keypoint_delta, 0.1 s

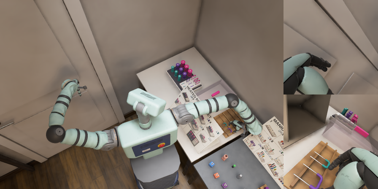R 537 1567 573, -21 97 -8, -45 -2 89, 29, tips 13 10 104, 13 67 106, 5 37 62. L -520 1203 746, 0 100 0, 32 0 -95, 81, tips 13 10 103, 18 -89 104, 3 -90 105. Base. Camera 1617, -7 87 49, 100 8 0

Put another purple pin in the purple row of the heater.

R492508496502500495497499503t500500500i500500500m500500500 L500500500500500500500500500 B500500500
